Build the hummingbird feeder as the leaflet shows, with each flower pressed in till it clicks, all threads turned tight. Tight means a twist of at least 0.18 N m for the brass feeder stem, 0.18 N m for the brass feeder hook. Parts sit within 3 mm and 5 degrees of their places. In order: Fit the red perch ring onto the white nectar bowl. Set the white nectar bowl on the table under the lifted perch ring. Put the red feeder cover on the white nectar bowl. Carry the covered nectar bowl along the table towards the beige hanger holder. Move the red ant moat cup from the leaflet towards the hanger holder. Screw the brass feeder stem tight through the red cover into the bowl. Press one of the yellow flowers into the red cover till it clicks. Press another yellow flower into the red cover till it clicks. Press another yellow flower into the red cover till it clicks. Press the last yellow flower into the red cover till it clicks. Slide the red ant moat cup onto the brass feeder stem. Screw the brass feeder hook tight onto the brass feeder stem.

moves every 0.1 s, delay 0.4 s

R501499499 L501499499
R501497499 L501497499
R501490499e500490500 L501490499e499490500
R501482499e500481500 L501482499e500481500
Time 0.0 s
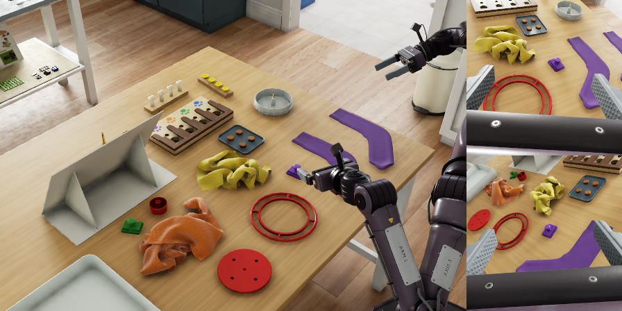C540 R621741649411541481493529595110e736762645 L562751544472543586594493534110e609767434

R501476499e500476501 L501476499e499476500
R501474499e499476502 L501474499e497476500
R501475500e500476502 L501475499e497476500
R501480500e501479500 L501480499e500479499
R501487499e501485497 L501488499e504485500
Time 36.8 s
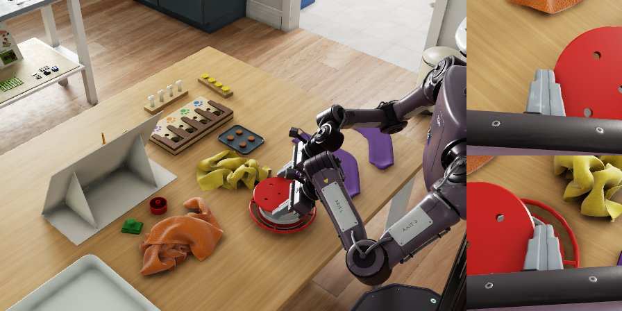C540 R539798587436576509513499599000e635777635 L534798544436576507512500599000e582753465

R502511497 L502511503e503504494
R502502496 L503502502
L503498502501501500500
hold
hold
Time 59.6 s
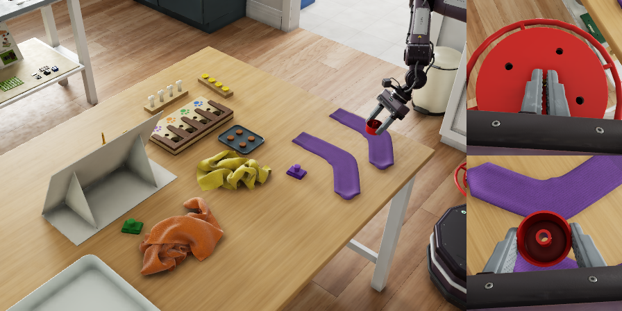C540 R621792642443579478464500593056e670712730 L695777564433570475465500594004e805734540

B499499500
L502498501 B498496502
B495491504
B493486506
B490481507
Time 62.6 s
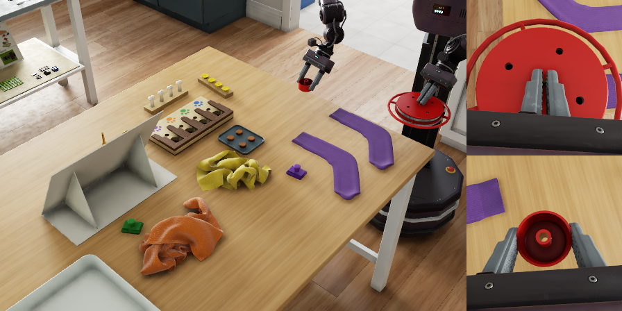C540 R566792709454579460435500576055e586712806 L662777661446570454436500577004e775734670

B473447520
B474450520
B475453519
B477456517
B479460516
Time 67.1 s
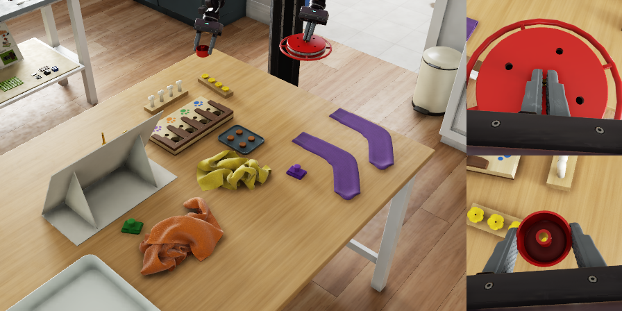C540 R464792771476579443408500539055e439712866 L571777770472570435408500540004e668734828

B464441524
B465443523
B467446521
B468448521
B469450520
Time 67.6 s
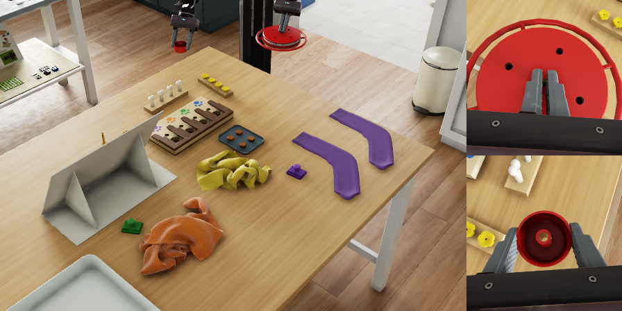C540 R441792779482579441405500530055e406712871 L547777788478570432405500531004e638734855

B471453519
B473456517
B475460516
B477464515
B479467513
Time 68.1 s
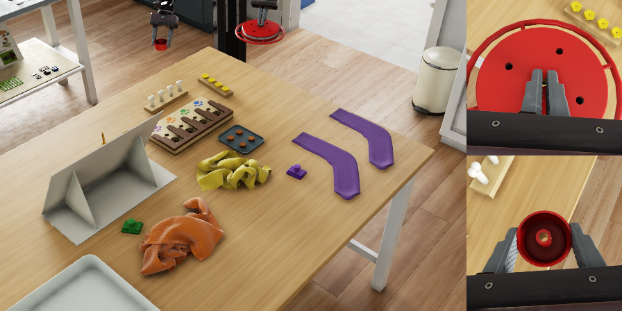C540 R420792784487579440403500522055e378712873 L525777802483570431403500523004e610734877

B482471511
B485475510
B487479508
B490484507
B492489505
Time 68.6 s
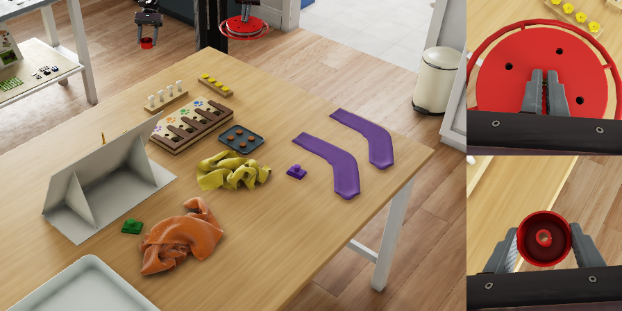C540 R405792786490579439401500517055e357712873 L509777810487570430402500518004e589734891

B495493503
hold
hold
hold
B500499500
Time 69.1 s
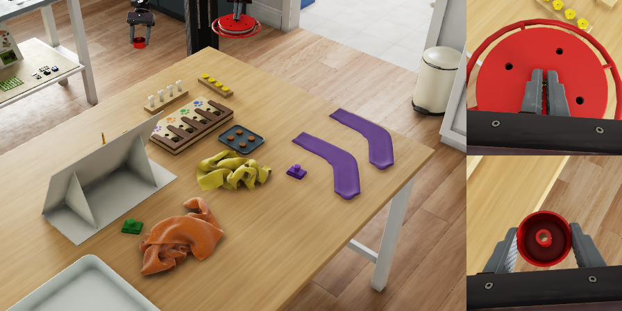C540 R398792787492579439401500514055e347712873 L502777814489570430401500515004e578734897

B501496501
B502492503
B502487505
B503483506
B504480507
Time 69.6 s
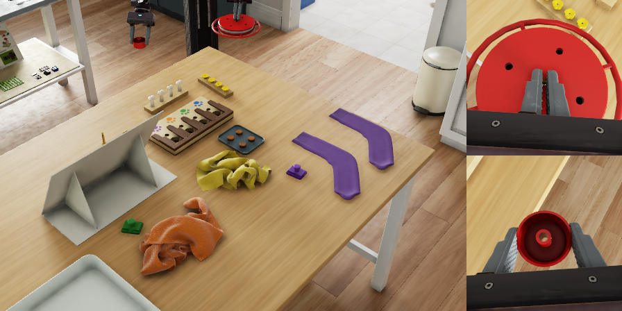C540 R398792787492579439401500514055e346712872 L502777814489570430401500515004e577734897

B505476508
B506472509
B507468511
B508465512
B509461513
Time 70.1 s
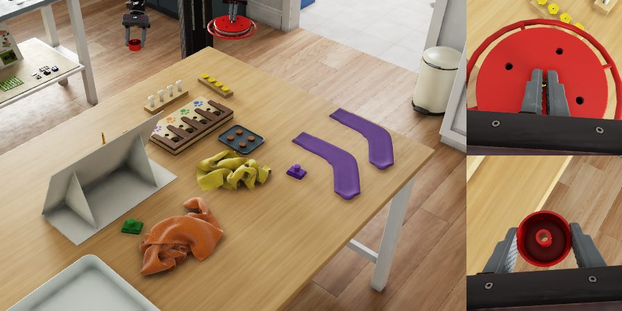C540 R394792781493579439401500512055e341712866 L497777810491570429401500513004e571734895

B509458514
B510455516
B511452517
B512450518
B512447518
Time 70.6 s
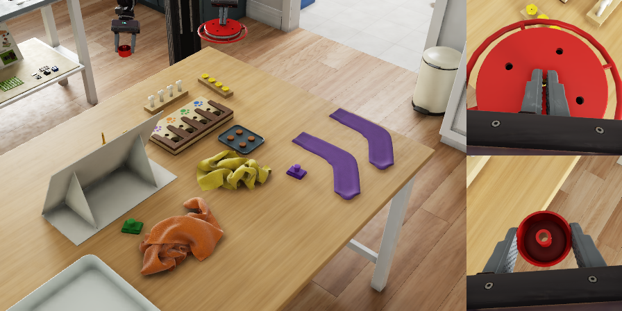C540 R385792767496579439400500507055e328712851 L486777801494570429400500509004e557734890

B512445519
B513443520
B513442520
B514440520
B514439521
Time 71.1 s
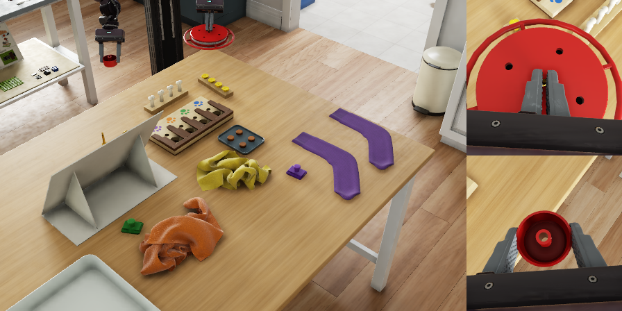C540 R373792747500579438400500501055e312712827 L472777787499570429400500502004e537734881

B514437522
B514437522
B515437522
B515436522
B514436522
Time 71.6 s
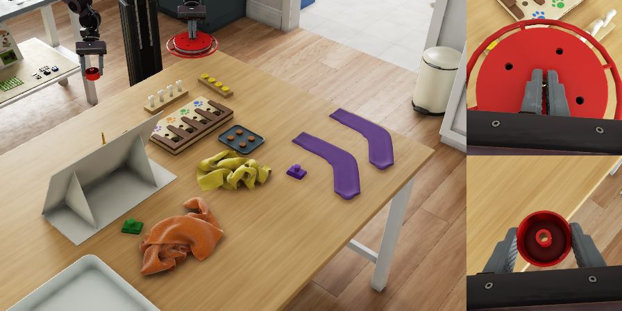C540 R361792721505579439400500493055e293712797 L456777769504570429400500494004e514734868

B514437521
B514438521
B514438522
B514440521
B514441520
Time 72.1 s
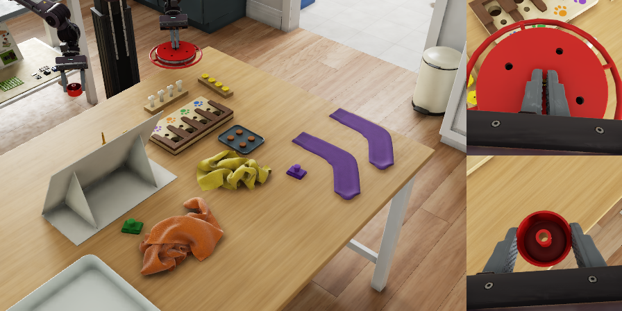C540 R349792693510579439401500484055e276712763 L440777749511570430401500485004e490734853

B513443520
B512445519
B512447518
B512449517
B511452517
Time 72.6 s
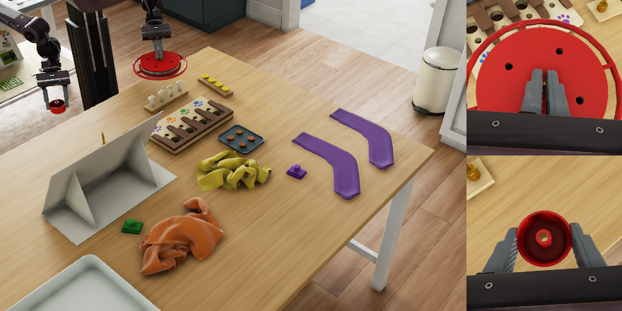C540 R341792665515579440403500476055e262712729 L427777729516570431403500477004e469734836

B510455516
B509458515
B508461513
B508464512
B507468511
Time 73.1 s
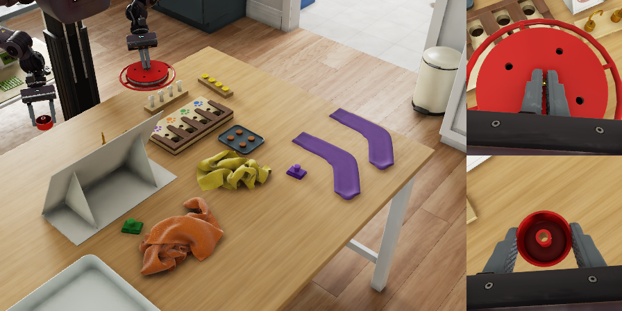C540 R336792641519579442405500470055e253712699 L418777710521570432404500471004e451734820

B506472510
B505475509
B505479507
B504483506
B503487504
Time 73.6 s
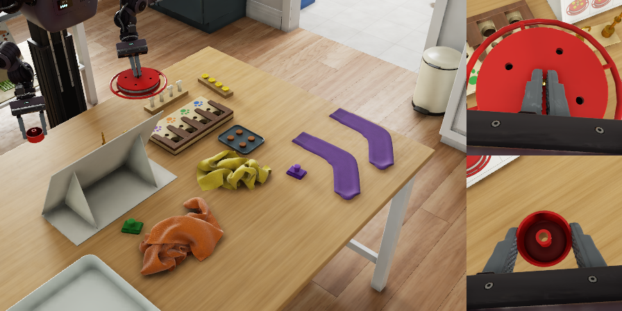C540 R334793624522579443406500465055e247712677 L412777697524570433406500466004e439734808

B502491503
hold
hold
hold
hold
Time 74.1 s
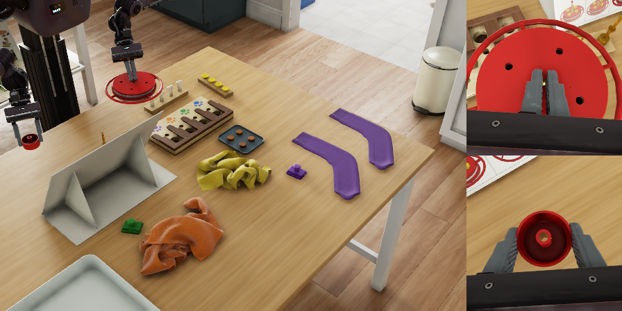C540 R333792616523579443407500463055e245712665 L409777691526570434407500464004e433734801

hold
hold
hold
hold
hold
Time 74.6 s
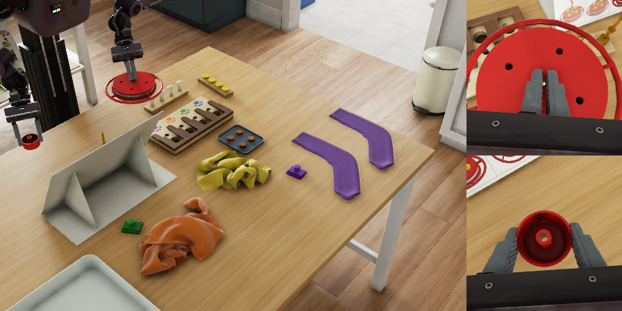C540 R333792616523579443407500463055e245712664 L409777691526570434407500464004e433734801

L480509501500506500500
L459520498500513500500
L451524497500515500500
L455523497499514500500
L465525499499511500500
